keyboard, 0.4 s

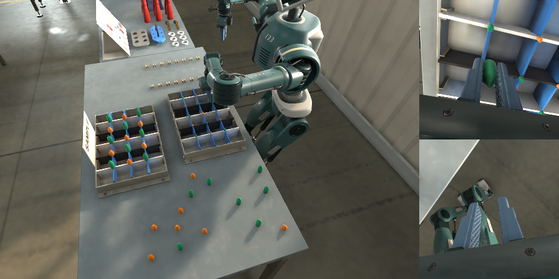R 76 727 1377, 0 100 0, 34 0 94, 24. L 12 800 928, 0 100 0, -96 0 -28, 17. Base. Camera 898, 0 76 65, 100 0 0

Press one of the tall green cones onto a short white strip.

L> a17 r1 w72 x17
